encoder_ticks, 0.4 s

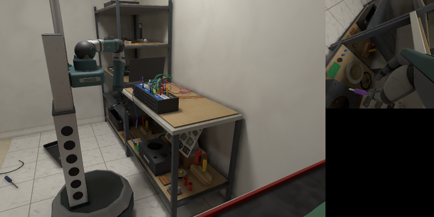R joints -44 83 110 -57 -38, 380 297 677, 42 -11 -90, 29 96 1, 12, tips 15 28 125, 16 66 125, 6 43 74. Torso joints 734. Base. Camera -73 -1338 1339, 40 85 -35, 91 -42 0
1547,2989,3303,1394,1617,12,15,28,125,16,66,125,6,43,74,734,0,0,2048

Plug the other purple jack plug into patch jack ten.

1543,3071,3213,1368,1620,12,15,28,125,15,66,125,5,44,75,735,0,0,2048
